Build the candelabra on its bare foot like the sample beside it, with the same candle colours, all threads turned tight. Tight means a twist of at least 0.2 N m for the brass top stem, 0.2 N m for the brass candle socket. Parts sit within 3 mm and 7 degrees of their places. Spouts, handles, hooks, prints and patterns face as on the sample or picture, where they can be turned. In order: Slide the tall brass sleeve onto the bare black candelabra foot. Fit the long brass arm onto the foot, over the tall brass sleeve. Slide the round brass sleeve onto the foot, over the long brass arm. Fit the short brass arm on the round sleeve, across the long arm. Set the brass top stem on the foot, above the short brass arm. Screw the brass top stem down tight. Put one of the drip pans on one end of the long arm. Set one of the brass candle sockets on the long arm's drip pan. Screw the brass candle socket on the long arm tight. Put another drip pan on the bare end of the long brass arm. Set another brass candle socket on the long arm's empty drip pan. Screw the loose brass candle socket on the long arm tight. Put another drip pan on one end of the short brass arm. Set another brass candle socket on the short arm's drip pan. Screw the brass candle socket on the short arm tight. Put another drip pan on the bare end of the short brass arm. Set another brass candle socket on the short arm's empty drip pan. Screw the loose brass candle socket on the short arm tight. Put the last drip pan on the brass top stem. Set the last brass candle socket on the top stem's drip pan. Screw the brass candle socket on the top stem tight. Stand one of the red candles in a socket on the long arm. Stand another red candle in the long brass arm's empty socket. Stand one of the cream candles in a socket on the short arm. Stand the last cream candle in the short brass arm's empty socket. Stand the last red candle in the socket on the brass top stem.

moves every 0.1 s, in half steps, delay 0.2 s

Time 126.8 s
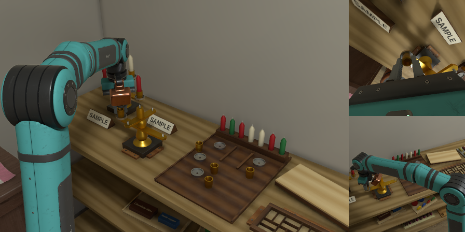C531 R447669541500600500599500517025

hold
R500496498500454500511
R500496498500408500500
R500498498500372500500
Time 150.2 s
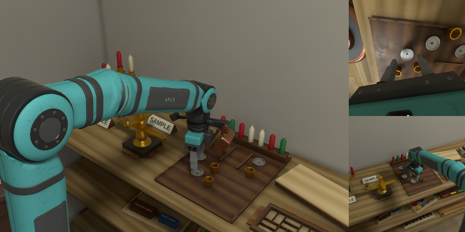C531 R513684483500600500536500593053

hold
hold
R497498499
hold
R498498501
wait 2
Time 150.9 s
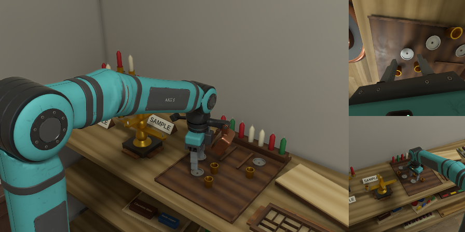C531 R513684483500600500536500593053

hold
R499512498
R497528499
R497542499
R499544498
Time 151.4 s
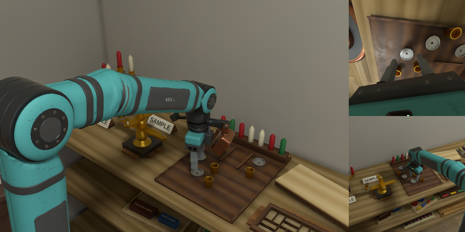C531 R513684484500600500536500593053

R499540498
R499530498
R499516498
hold
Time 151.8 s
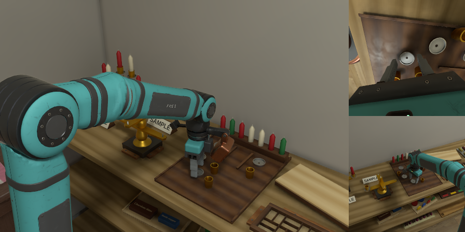C531 R513692484500600500536500593053

hold
hold
R499498498500500500460
R499498498500500500460
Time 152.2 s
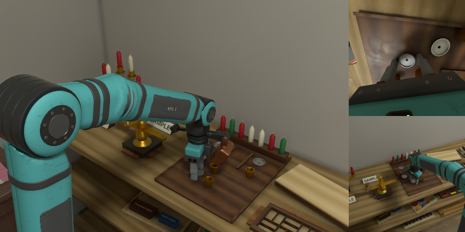C531 R513694483500600500536500593053

R499498498500500500460
R497498499500500500490
R497498499500500500490
R499498498500500500490
hold
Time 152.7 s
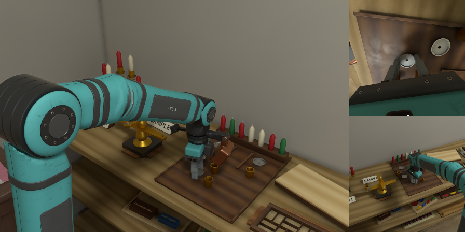C531 R513694483500600500536500593040

hold
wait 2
R494480502500498500500
R488460509500494500500
R471438524502486499500
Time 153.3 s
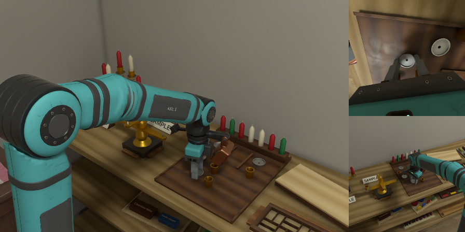C531 R513694483500600500536500593039

R453428541502478499500
R438426553500472500500
R431426561500470500500
R429428562501468502500
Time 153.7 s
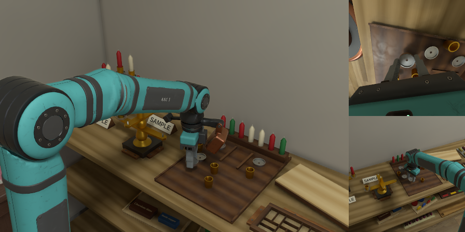C531 R508684488500600500527500596039

R427428562500466502500
R429432562500466502500
R432436559500468502500
R444448549500474500500
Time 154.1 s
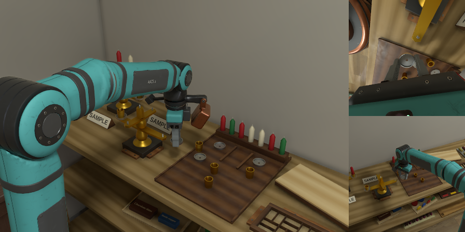C531 R495672499500600500507500600039

R460460534500482500500
R477480517
R490494505502496502500
R498500500
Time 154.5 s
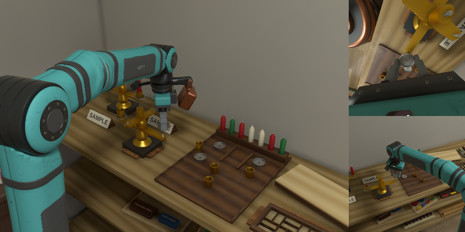C531 R486663508501600499493501600039

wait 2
R500498498
hold
R500500498
R500514498
R500530496
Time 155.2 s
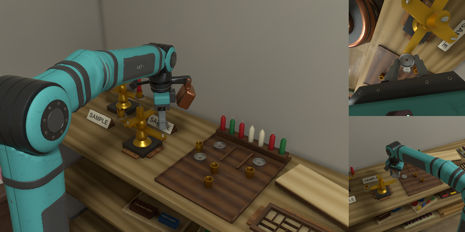C531 R485664509500600500491500600039

R500540496
R498536496
R500528498
R498522498
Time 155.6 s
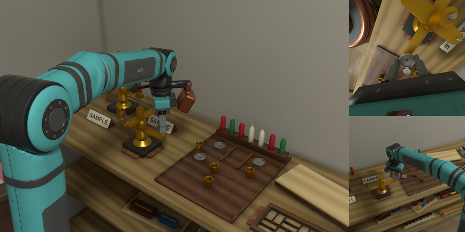C531 R485668508500600500491500600039

R500520498
R500516498
R500510498
hold
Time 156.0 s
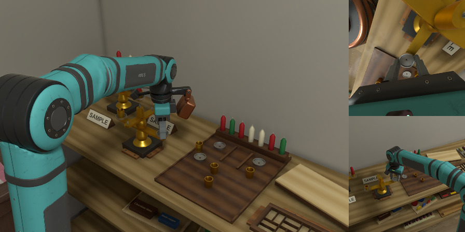C531 R485673508500600500492500600039

hold
R500500498500500500510
hold
hold
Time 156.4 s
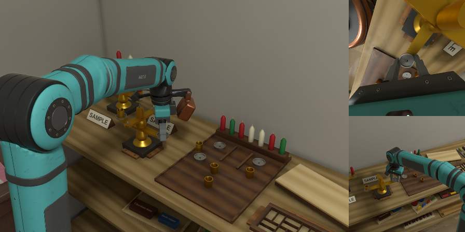C531 R485675509500600500491500600043

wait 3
R500492496
R504474494500498500500
R515456489500494500500
R548458476500484500500
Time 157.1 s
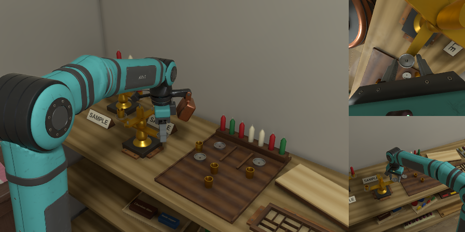C531 R485675509500600500492500600049

R584472462500472500500
R611496451500462500500
R619510447500458498500
R620518446500458498500
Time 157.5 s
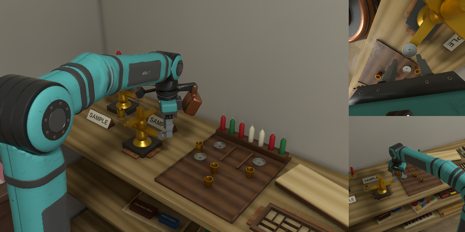C531 R495669504500600500480500598049

R619520447501460498500
R621522447500460500500
R620524449500458500500
R618522447501458498500
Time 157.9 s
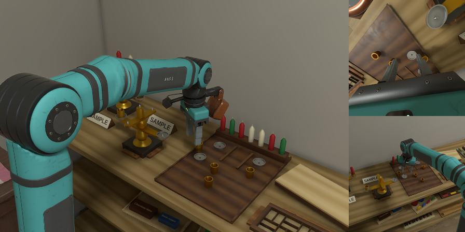C531 R514671496500600500459500591049

R618522446501458498500
R617522446500460497500
R613522450498462499500
R595518459499468499500
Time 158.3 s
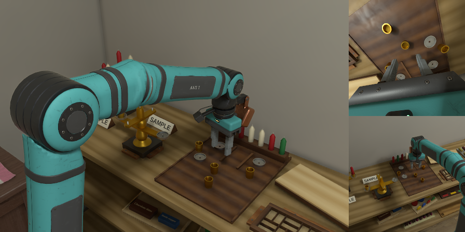C531 R535676487499600500437499578049

R570512469500476500500
R540506481502486499500
hold
R503498498
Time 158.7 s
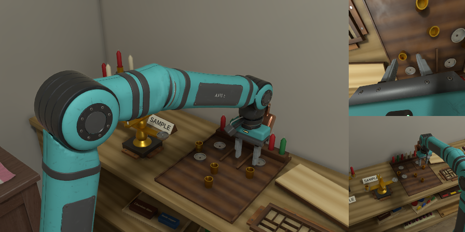C531 R552679480499600500422499563049

R499498498499500498500
hold
hold
R497510500500500500489
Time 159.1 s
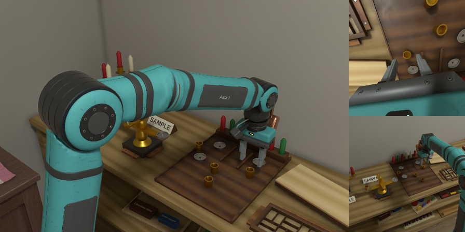C531 R555680479500600500421500561049

R497526500
R497540500
R499544498
R499540498
